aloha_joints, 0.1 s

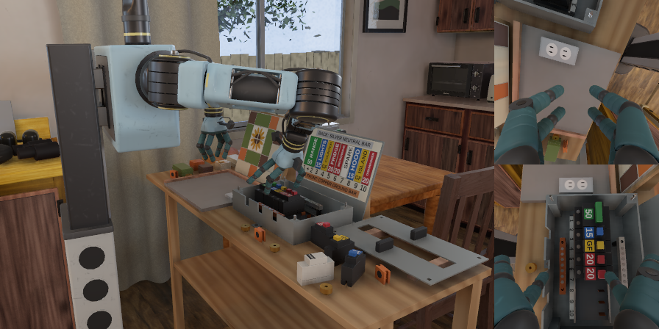R joints 85 36 -106 104 -83 50 -125, 423 -16 112, -6 44 -89, 99 12 0, 112, tips 19 -92 115, 19 92 115, -19 51 131, -19 -51 131. L joints 77 79 -91 138 -102 83 -98, 325 254 147, 0 0 -100, -93 -37 0, 35, tips 19 25 131, 19 -26 131, -19 -25 131, -19 25 131. Torso joints 747. Base. Camera -147 -1078 497, 39 88 -26, 91 -41 -2
[1.340, 1.379, -1.587, 2.411, -1.785, 1.441, -1.715, 0.31, 0.019, 0.025, 0.131, 0.019, -0.026, 0.131, -0.019, -0.025, 0.131, -0.019, 0.025, 0.131, 1.483, 0.630, -1.844, 1.810, -1.449, 0.874, -2.183, 1.00, 0.019, -0.092, 0.115, 0.019, 0.092, 0.115, -0.019, 0.051, 0.131, -0.019, -0.051, 0.131, 0.747, 0.000, 0.000, 0.000]

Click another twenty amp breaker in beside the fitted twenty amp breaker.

[1.340, 1.379, -1.588, 2.411, -1.785, 1.440, -1.715, 0.31, 0.019, 0.026, 0.131, 0.019, -0.026, 0.131, -0.019, -0.026, 0.132, -0.019, 0.026, 0.131, 1.456, 0.569, -1.810, 1.664, -1.391, 0.902, -2.290, 1.00, 0.019, -0.092, 0.115, 0.019, 0.092, 0.115, -0.019, 0.051, 0.131, -0.019, -0.052, 0.131, 0.747, 0.000, 0.000, 0.000]
